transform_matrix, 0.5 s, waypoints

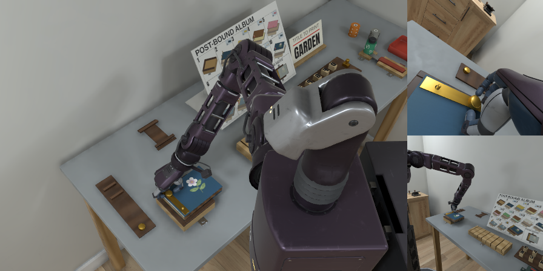R 306 -332 860, 0 0 -100, 89 45 0, 16, tips 14 19 91, 14 59 92, 6 36 62, -8 35 53, -18 33 47. Base. Camera 214 313 1895, -1 -64 -77, -100 2 0
matrix: -0.448 0.894 0.004 0.306 0.894 0.448 -0.004 -0.332 -0.005 0.001 -1.000 0.860; gripper: 0.016; thumb: 0.014 0.019 0.091; index: 0.014 0.059 0.092; middle: 0.006 0.036 0.062; ring: -0.008 0.035 0.053; little: -0.018 0.033 0.047
base: 0.000 0.000 0.000

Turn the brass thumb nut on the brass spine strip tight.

matrix: -0.704 0.710 0.005 0.308 0.710 0.704 -0.002 -0.332 -0.005 0.002 -1.000 0.861; middle: 0.006 0.037 0.061; ring: -0.008 0.034 0.055; little: -0.018 0.033 0.049
